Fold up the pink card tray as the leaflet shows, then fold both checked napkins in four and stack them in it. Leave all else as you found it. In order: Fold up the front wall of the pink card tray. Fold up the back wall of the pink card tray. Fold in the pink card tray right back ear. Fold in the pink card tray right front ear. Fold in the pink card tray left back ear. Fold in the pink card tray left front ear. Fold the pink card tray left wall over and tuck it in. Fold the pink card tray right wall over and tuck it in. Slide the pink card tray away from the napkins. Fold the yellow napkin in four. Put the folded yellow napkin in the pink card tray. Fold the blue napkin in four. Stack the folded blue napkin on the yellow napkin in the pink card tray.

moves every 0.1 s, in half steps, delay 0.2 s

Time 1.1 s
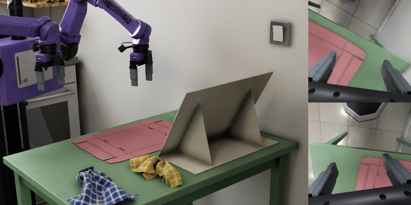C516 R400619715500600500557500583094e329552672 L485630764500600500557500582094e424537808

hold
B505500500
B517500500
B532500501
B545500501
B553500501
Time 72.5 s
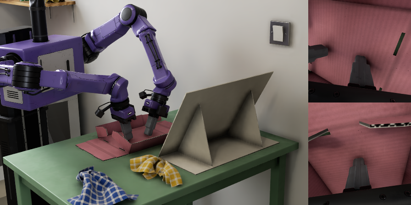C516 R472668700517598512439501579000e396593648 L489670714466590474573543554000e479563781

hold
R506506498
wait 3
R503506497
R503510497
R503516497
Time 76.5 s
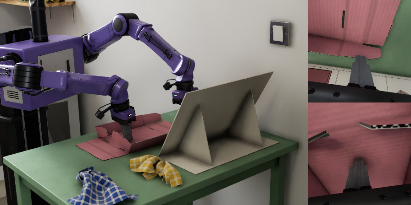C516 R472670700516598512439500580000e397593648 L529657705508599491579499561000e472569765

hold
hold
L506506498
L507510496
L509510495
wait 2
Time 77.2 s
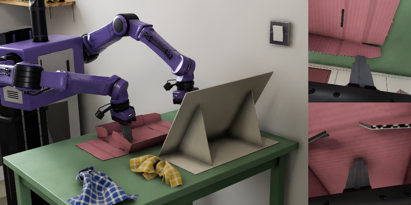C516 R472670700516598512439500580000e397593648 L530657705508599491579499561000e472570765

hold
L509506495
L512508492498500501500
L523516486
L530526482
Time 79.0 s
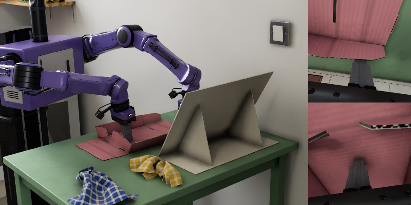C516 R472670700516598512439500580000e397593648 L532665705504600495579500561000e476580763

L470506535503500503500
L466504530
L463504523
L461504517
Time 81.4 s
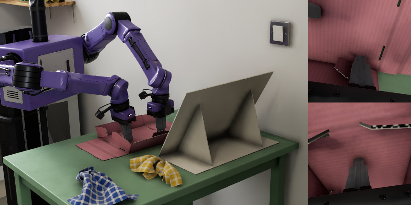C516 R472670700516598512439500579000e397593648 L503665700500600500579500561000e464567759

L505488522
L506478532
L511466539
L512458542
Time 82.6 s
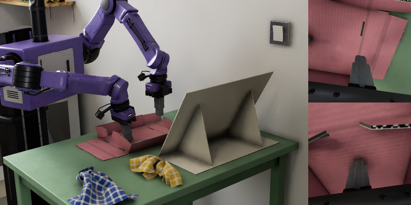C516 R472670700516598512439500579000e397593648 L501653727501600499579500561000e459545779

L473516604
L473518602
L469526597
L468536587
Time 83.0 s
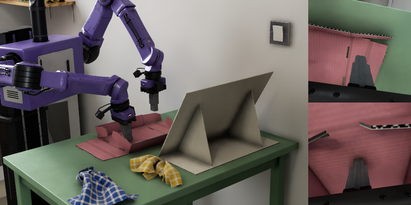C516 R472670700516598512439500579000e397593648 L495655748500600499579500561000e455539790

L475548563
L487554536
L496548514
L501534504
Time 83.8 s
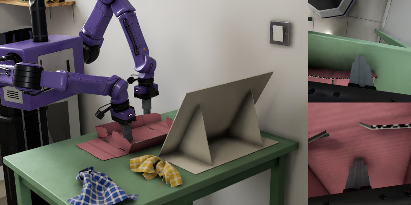C516 R472670700516598512439500579000e397593648 L489666761500600500579500561000e457540792

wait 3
L506502498
hold
hold
L509502491
L516502484
L527502472
L535502465
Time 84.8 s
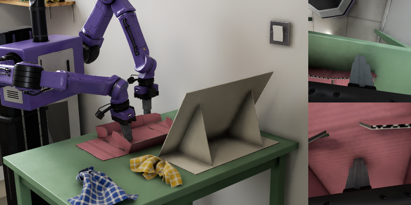C516 R472670700516598512439500579000e397593648 L489665761500600500579500561000e458540791

L539504460
L539504458
L536504456
L531504454
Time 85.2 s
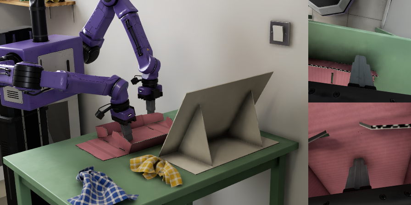C516 R472670700516598512439500579000e397593648 L495665755500600500579500561000e461543788

L524504452
L517504450
L508502447
L501502445
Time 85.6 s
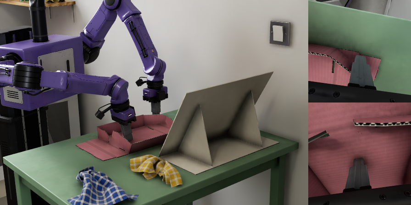C516 R472670700516598512439500579000e397593648 L499665747500600500579500561000e463546784

L491502448
L484504451
L477504455
L472504459
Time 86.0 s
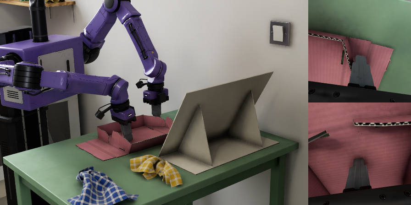C516 R472670700516598512439500579000e397593648 L498665738500600500579500561000e462547779

L468504466
L463502470
L458502480
L453504486
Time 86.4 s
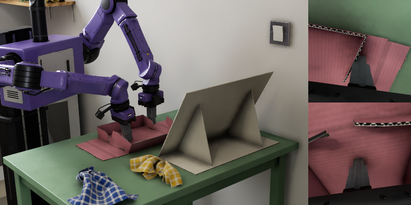C516 R472670700516598512439500579000e397593648 L492665732500600500579500561000e458547775

L456504494
L461504496
L472504499
L481504500
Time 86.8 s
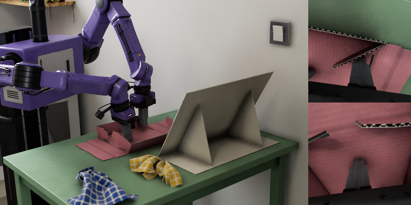C516 R472670700516598512439500579000e397593648 L484665730500600500579500561000e453545773

hold
hold
L504502499
L504502499
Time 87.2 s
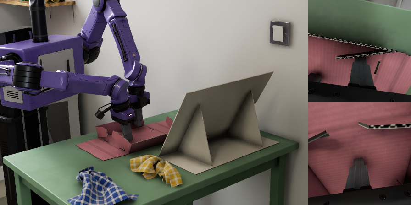C516 R472670700516598512439500579000e397593648 L480665730500600500579500561000e452545773

hold
hold
hold
L499504504
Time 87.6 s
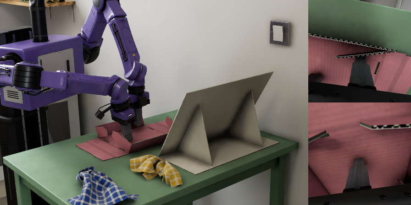C516 R472670700516598512439500579000e397593648 L480665730500600500579500561000e452545773

L494504508
L496502508
hold
L508500497
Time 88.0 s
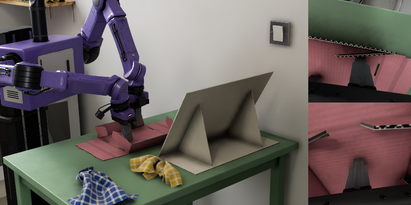C516 R472670700516598512439500579000e397593648 L478665731500600500579500561000e451544774

L513498496
L526490489
L539482485
L547472482
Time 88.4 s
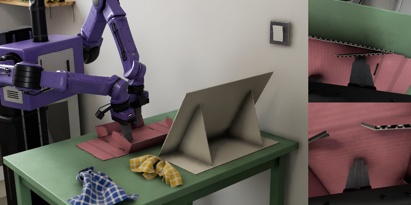C516 R472670700516598512439500579000e397593648 L480664731500600500579500561000e452544774

L548464486501500502510
L549458490501500502506
L552456491499502503507
L567462486497504503500
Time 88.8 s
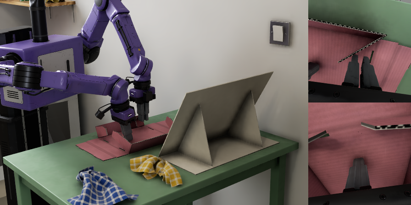C516 R472670700516598512439500579000e397593648 L487658729499600500579501561002e454544777

L580472482496504506516
L590488487496506508500
L593502501494506508500
L589520521492506509500
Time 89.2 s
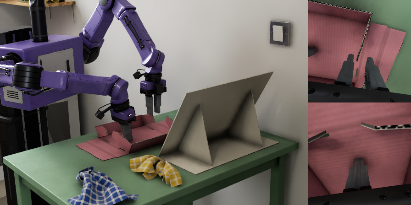C516 R472670700516598512439500579000e397593648 L500652726497600497581504559026e461546780

L582534538492506509500
L573550547494504508500
L563560544494504506500
L549566534
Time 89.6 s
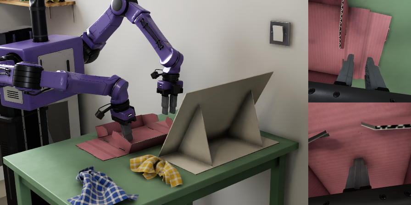C516 R472670700516598512439500580000e397593648 L514656732491599493582511555026e473553785

L537564523497500503500
L523554511
L511540503
L506526498
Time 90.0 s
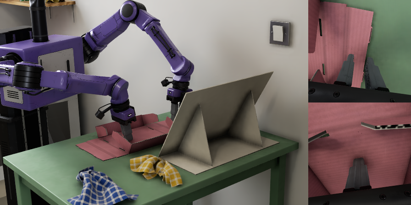C516 R472670700516598512439500580000e397593648 L521667737488599491582515555026e480561787

hold
L506508498
hold
hold
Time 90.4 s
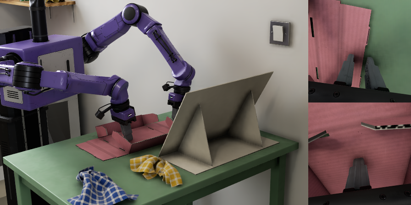C516 R472670700516598512439500580000e397593648 L521670738489599491582514555026e481562787

L503504497
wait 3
L503506497
L501508496
L498510494
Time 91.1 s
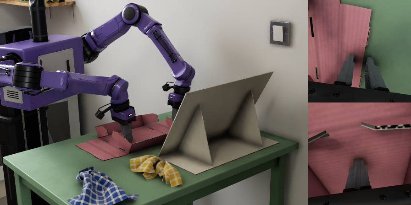C516 R472670700516598512439500580000e397593648 L521670737489599491582514555026e481562787

L498508494
L498506494
L497506492
L497506492
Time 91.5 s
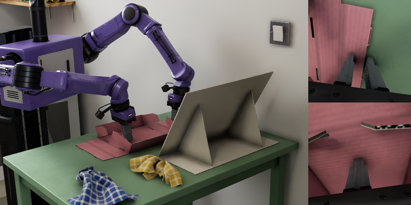C516 R472670700516598512439500579000e397593648 L520670737489599491582514555026e480562786

L497506492
hold
hold
hold
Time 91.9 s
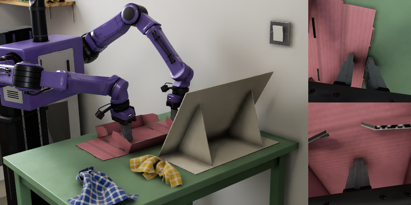C516 R472670700516598512439500579000e397593648 L519670736489599491582514555027e480562786

L500502494491500503500
L500500494482498504500
L500498494473498507500
L500498494468496506500
L498498494468494504500
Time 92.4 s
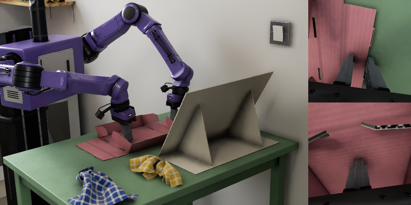C516 R472670700516598512439500579000e397593648 L519670736489598485582517555027e481562791

L498498494467494503500
L500498494470494504500
L499498492470494504500
hold
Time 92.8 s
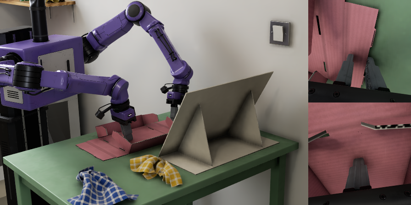C516 R472670700516598512439500579000e397593648 L519669736488594467580529553028e484563803

hold
hold
hold
L497504492499496504500
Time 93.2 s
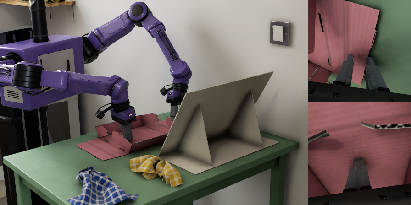C516 R472670700516598512439500579000e397593648 L519668736489590457579534551028e485564808

L499504490500490506500
L497502491502488506500
L497502491505488503500
L496500489506490498500
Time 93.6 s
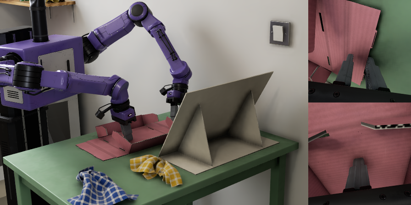C516 R472670700516598512439500579000e397593648 L519668736489590457576535554028e485564808

L494500489505494496500
hold
L495502491
hold
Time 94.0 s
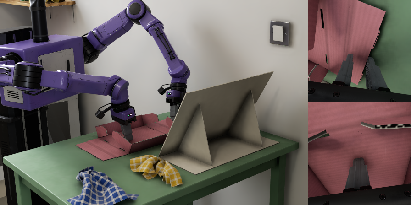C516 R472670700516598512439500579000e397593648 L520667736494592460574530559029e483560804

hold
L497504491507498508500
L497506491514494516500
L499506490520492523500
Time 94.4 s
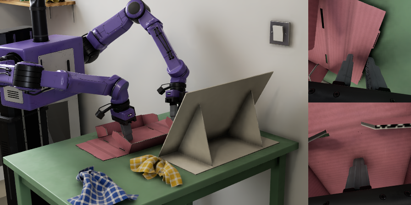C516 R472670700516598512439500579000e397593648 L520667736494593463574530561028e483560803

L499508490523494526500
L497508491523500526500
L496506489523504526500
L496506489521508527500
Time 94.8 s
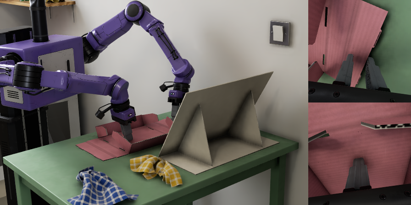C516 R472670700516598512439500580000e397593648 L520668736483595475569530567028e483562795

L496508489521510525500
L497508491521510525500
L495508491520508523500
L497508491515506520500
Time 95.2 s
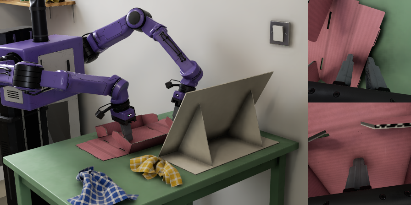C516 R472670700516598512439500580000e397593648 L520668736469594490568530567028e485570787

L497508491509504516500
L497506491
hold
hold
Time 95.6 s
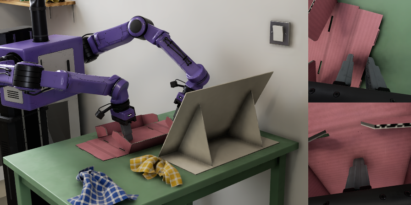C516 R472670700516598512439500580000e397593648 L519668736460592499568530567028e486576782

L497504492499500503500
hold
L497504492499502503500
L496504493496508501500
L495504491496514499500
L493502492494520500500
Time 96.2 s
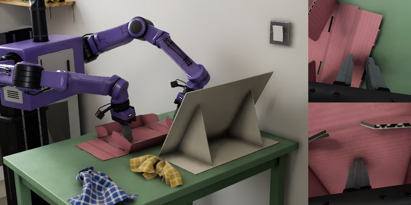C516 R472670700516598512439500580000e397593648 L519668736460592500569530566028e486576782

L493502492494520500500
L493502492496514499500
L494500489497508499500
L494502489500504500500
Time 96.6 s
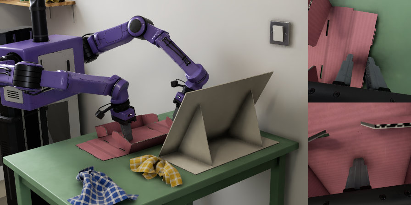C516 R472670700516598512439500580000e397593648 L519668736463593502576529558029e486575782

L494502489
hold
hold
L495502491489496499500
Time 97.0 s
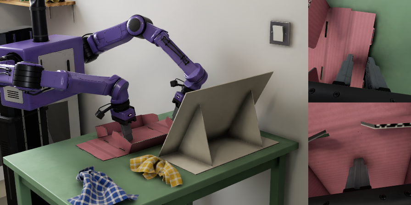C516 R472670700516598512439500580000e397593648 L519668736465593503577527557029e485574782

L495500491480492496500
L495496491473490496500
L495494491472490497500
L495490491470490499500
L495488491472492503500
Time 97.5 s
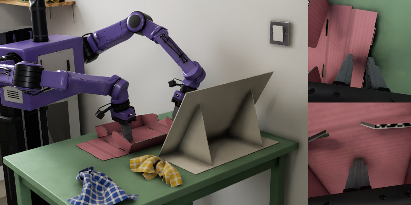C516 R472670700516598512439500580000e397593648 L519667736468594492576531558028e485569789

L498484494478494509500
L501480496482498515500
L500478494487500517500
L499478492488500515500
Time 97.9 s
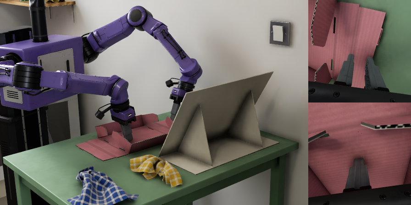C516 R472670700516598512439500580000e397593648 L518664735467591475572541556026e486567797

L500486494493500511500
L501494497
hold
hold
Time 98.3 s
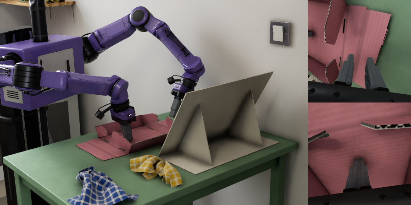C516 R472670700516598512439500580000e397593648 L517660734461587470569550552026e487569800

hold
hold
hold
L503506497
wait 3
L506506498502500499503
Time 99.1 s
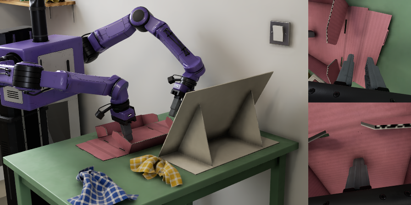C516 R472670700516598512439500580000e397593648 L517660734460587469569550552026e487569800

L506508498504500494515
L504514499512502485500
L501520497517504475513
L501524497522506470500
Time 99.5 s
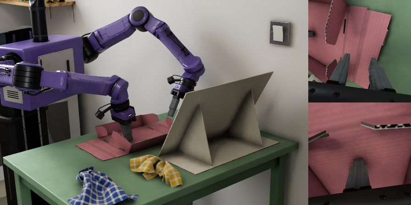C516 R472670700516598512439500580000e397593648 L517661734463589472571546553041e487567799

L502524499521506468513
L502524499523506469500
L504524499522506470503
L504524499519506475500
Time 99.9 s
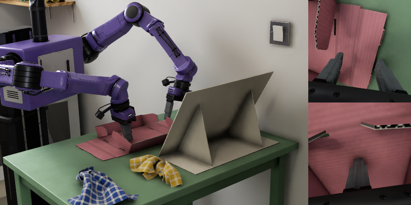C516 R472670700516598512439500580000e397593648 L516664734480597485579525555067e481561791

L504526499515504480500
L504526499510502486500
L503526497508500491500
L503520497
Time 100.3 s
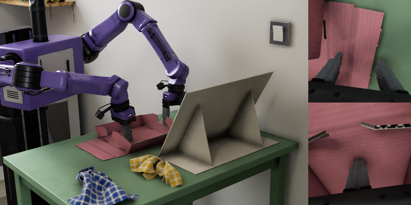C516 R472670700516598512439500580000e397593648 L516668734493600495583508555070e476559782

L504516499
L504512499502500499500
L503510497
L501508496
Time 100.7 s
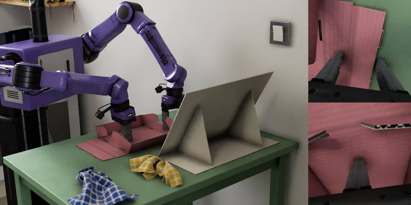C516 R472670700516598512439500579000e397593648 L516670734496600497583505555070e475560780

L500506494
L497506492
L495506491
L495506491
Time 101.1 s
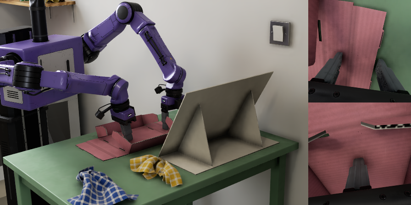C516 R472670700516598512439500579000e397593648 L515671734496600498583504555070e475559779

L495506491
L497506492
L497506492
hold
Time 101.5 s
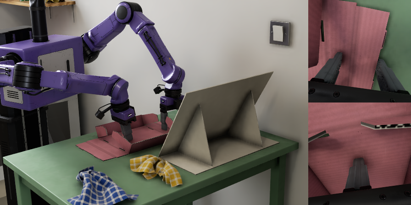C516 R472670700516598512439500579000e397593648 L515671733497600498583504555071e474559779

L497506492
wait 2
L497504492494500500500
L497504492489500497500
L498502494484500495500
L498502494481500494500
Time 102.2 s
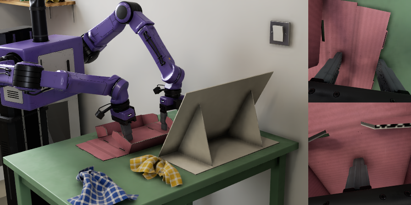C516 R472670700516598512439500579000e397593648 L514671733498600495583504556072e474558779

L498500494479500492500
L498500494479500492500
L500500494484500495500
hold
